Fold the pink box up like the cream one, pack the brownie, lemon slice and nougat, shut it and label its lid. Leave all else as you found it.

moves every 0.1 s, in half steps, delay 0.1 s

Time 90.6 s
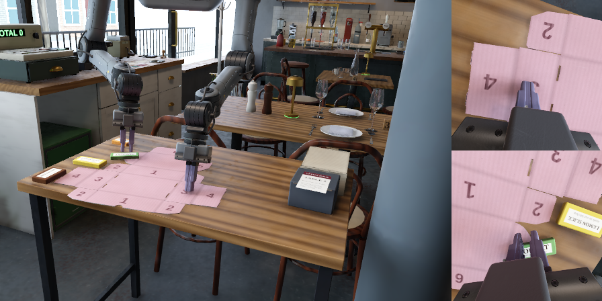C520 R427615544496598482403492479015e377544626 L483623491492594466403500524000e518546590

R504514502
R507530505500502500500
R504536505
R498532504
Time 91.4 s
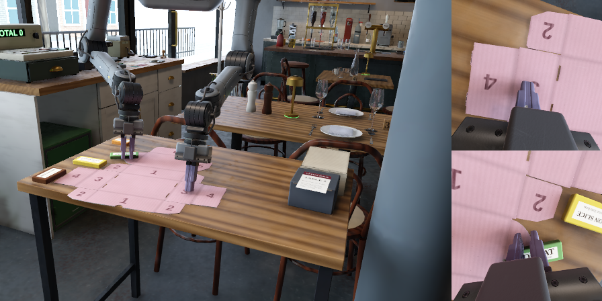C520 R425623548496598482402492480015e377543628 L483623491492594466403500524000e518546590

R466500548
R466500548
R470500545
R473496537
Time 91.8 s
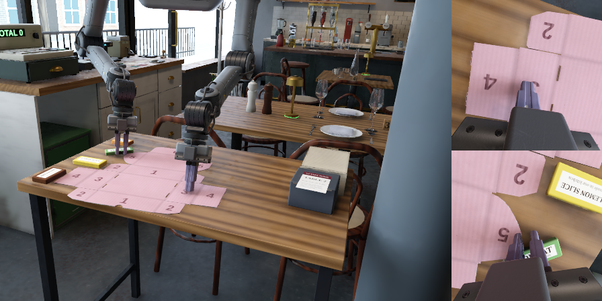C520 R417623558496598482402492480015e371538637 L483623491492594466403500524000e518546590

R488472510
R501448479497504500496
R502460439494512499500
R495486411493520498494
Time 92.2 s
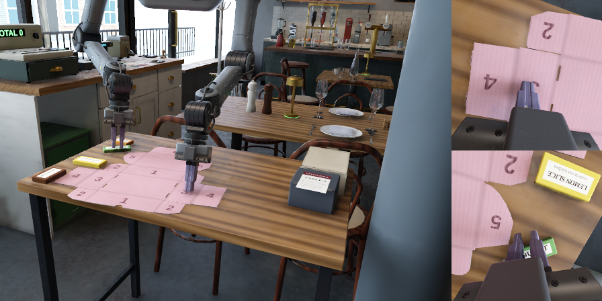C520 R414616559496598480402492482015e369537640 L483623491492594466403500524000e518546590

R493498398491524495500
R491498399491524495500
R489500401489524496500
R488500399489524496500
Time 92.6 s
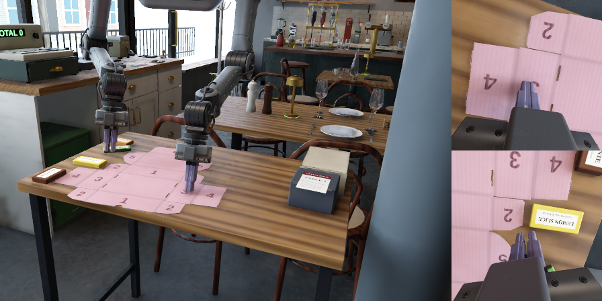C520 R413615537495597475400495500008e381544630 L483623491492594466403500524000e518546590

R489498401489522496500
R491498402489522496492
R492500417492520496500
R493498434493516498500
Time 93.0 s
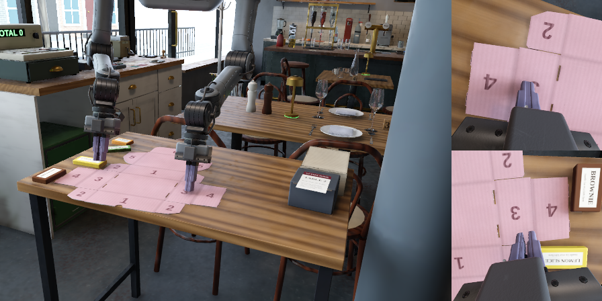C520 R411615515493595468402499518008e388547616 L483623491492594467403500524000e518546590

R497498464
R498500488500502500500
hold
hold
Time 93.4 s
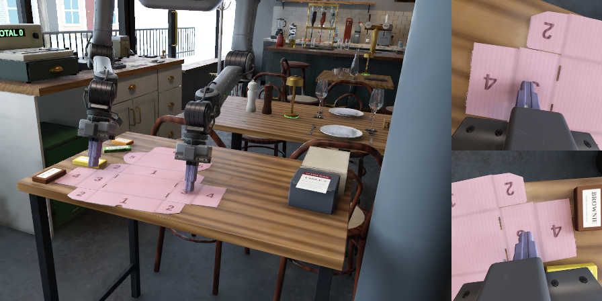C520 R410615508492594467403500523000e389548611 L483623491492594467403500524000e518546590

R500500503
hold
hold
hold
R500518500
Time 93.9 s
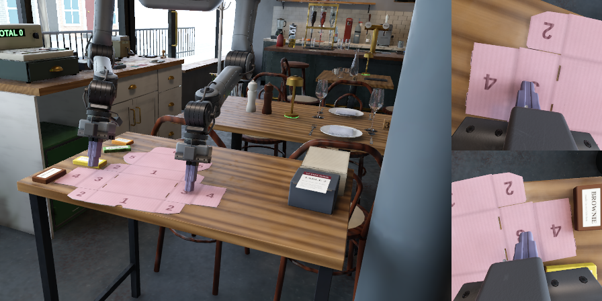C520 R410615508492594467403500523000e389548612 L483623491492594466403500524000e518546590

R500534500
R501534502
R501528502
R500522500
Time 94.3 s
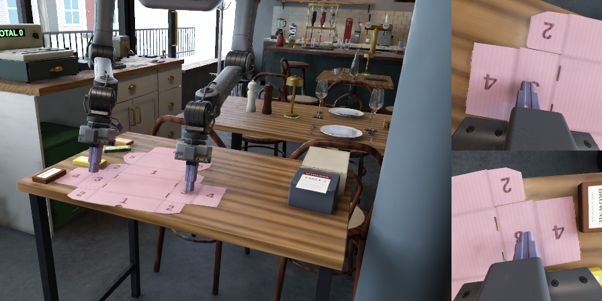C520 R410621508492594467403500523000e391548611 L483623491492594466403500524000e518546590

R502516499 L502502499
R516508487 L516502487
R531504478 L532504476
R547504475 L548504474
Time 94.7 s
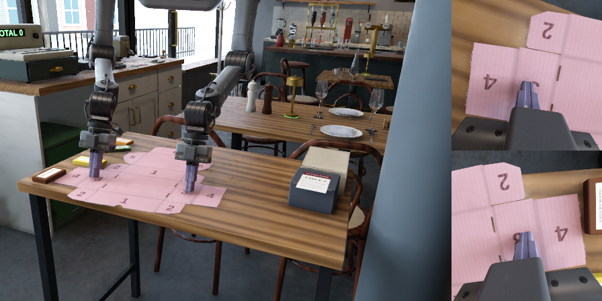C520 R411623507492594467403499523000e392548607 L484623489491594467403500524000e519546589

R552504481 L555504482
R553504496 L555504495
R555504507 L555504505
R553504519 L554504516
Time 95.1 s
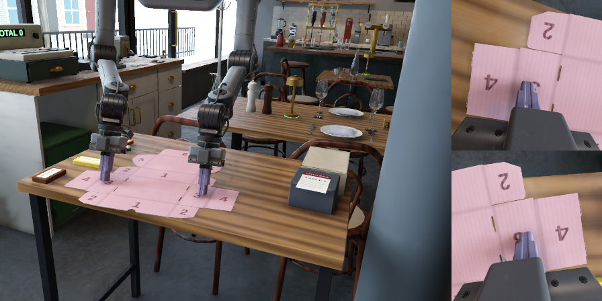C520 R422623503492594467403500523000e396548602 L495623486491594466403500524000e522546589

R550504527 L551504525
R546504535e498500507 L545504533
R543504537 L542504536
R536504538 L534504536
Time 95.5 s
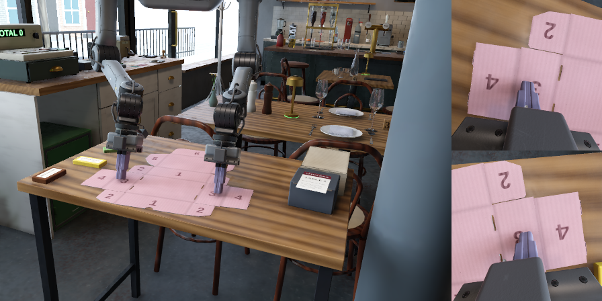C520 R433623509492594467403500523000e396548603 L505623491492594466403500524000e526548597

R526502536 L530500535
R504488525 L528488519
R478474515 L530472499
R448474509 L549472484
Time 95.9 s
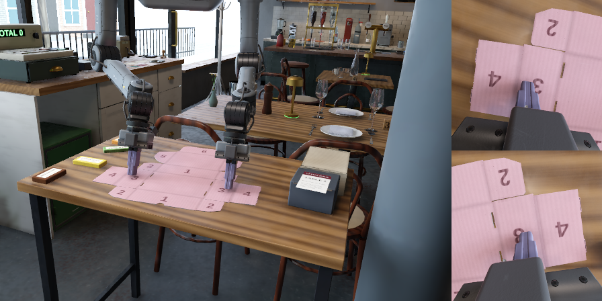C520 R436622515492594467403500523000e393548607 L512622497492594467403500524000e528548602

R426484513 L571486479
R419492521 L582492480
R423492519 L579492480
R432494514 L566494483
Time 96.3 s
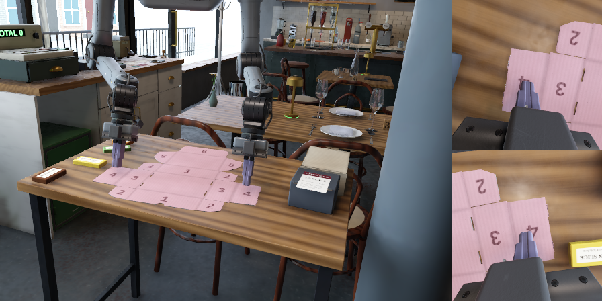C520 R420618519492594467403500523000e387547617 L528618492492594466403500524000e530548598

R446496513 L551494484
R471498508 L529496492
R491498502
hold
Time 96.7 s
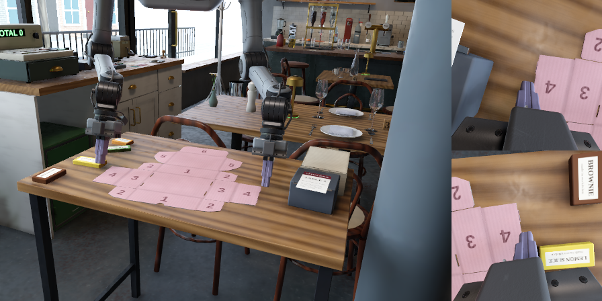C520 R411617521492594467403500523000e386546622 L537617490492594466403500524000e532547595

hold
R493518495 L496518498
R487532490 L492532493500498500500
R491530492 L493530495
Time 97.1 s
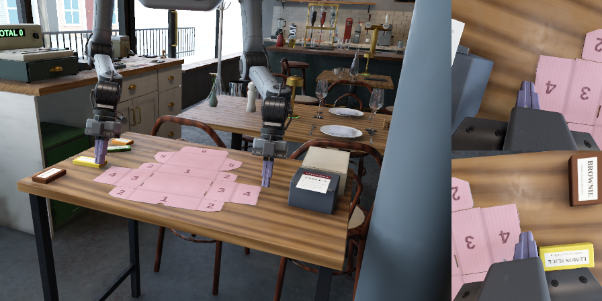C520 R410620520492594467403500523000e387547621 L536620490492594467403500524000e532547594

R499520496 L496520498
R502512499 L500514500
R502508499 L498508501
R506504498 L493504501
